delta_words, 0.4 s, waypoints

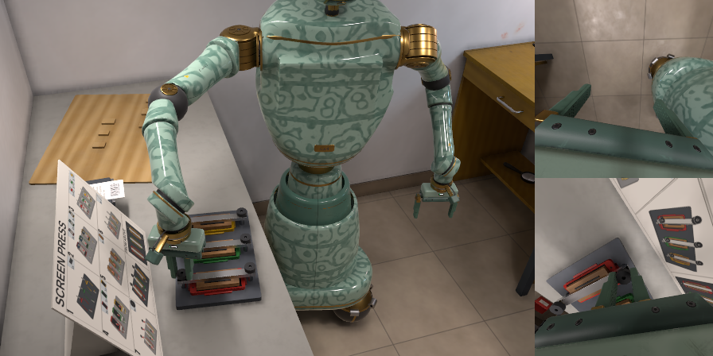R -190 883 793, 1 100 0, -99 0 14, 24. L 573 1217 1361, 0 100 -1, -100 0 -2, 110. Base. Camera 1744, 0 61 79, 100 0 0

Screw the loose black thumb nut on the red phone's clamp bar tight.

R right 0 tipaway 1 cw 53 close 3 L right 0
